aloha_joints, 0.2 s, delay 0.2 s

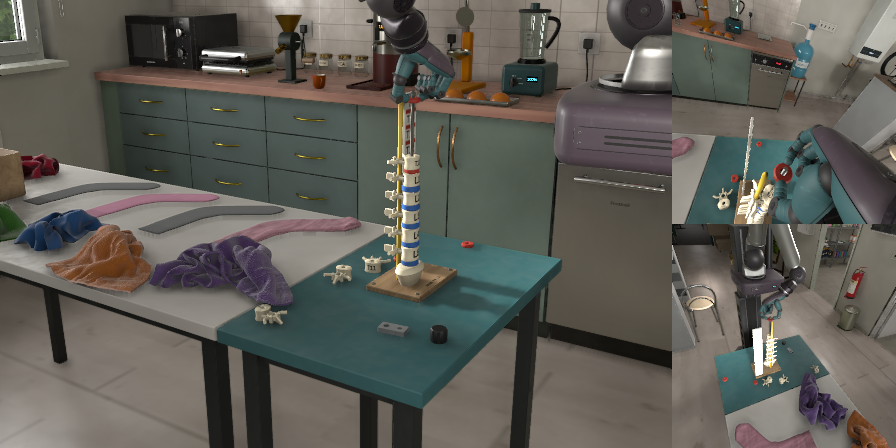R joints 4 28 15 118 125 -63 -5, 437 -84 343, 30 -17 -94, -48 -88 1, 11, tips 17 28 107, 17 64 108, 6 44 66, -10 42 59, -21 41 53. Torso joints 792. Base. Camera -64 1127 561, 45 -83 -32, -88 -47 -1
[0.069, 0.494, 0.266, 2.055, 2.175, -1.103, -0.087, 0.12, 0.017, 0.028, 0.107, 0.017, 0.064, 0.108, 0.006, 0.044, 0.066, -0.010, 0.042, 0.059, -0.021, 0.041, 0.053, 0.792, 0.000, 0.000, 0.000]

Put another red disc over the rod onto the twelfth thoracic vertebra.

[0.006, 0.691, 0.191, 2.048, 2.064, -0.988, 0.092, 0.09, 0.017, 0.029, 0.106, 0.018, 0.061, 0.107, 0.006, 0.044, 0.066, -0.010, 0.042, 0.059, -0.021, 0.041, 0.053, 0.792, 0.000, 0.000, 0.000]
